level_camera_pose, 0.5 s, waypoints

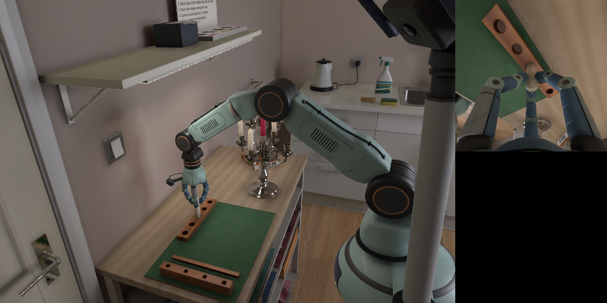R -145 682 1007, 0 100 0, -4 0 100, 15, tips 0 -15 147, 14 8 147, -14 8 147. Base. Camera 775, -2 43 90, 100 4 0
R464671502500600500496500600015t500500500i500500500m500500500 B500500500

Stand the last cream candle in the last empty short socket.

R464668502500600500496500600000t500507497i491495496m508494495
